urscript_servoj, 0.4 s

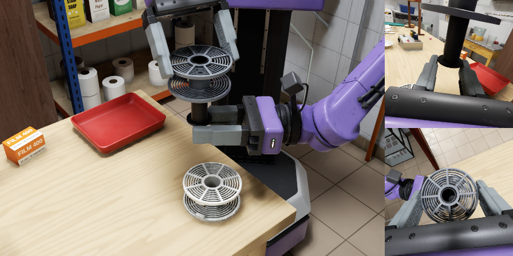R joints 125 36 65 96 85 56 12, 623 -80 226, 55 34 -77, 53 -85 0, 92. L joints 90 19 61 66 60 -52 62, 623 -79 112, 17 -99 2, -99 -17 0, 39. Torso joints 653. Camera 1188 -20 539, -79 -10 -61, -12 99 -1
servoj([2.1873, 0.6325, 1.1262, 1.6671, 1.4900, 0.9814, 0.2113]) # right
rq_move(6) # right
servoj([1.5691, 0.3317, 1.0577, 1.1589, 1.0434, -0.9077, 1.0775]) # left
rq_move(150) # left
set_torso([0.653])

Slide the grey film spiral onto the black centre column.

servoj([2.1381, 0.6361, 1.0639, 1.7167, 1.4235, 0.8682, 0.3182]) # right
rq_move(33) # right
servoj([1.5668, 0.3312, 1.0582, 1.1578, 1.0438, -0.9082, 1.0758]) # left
rq_move(179) # left
set_torso([0.654])
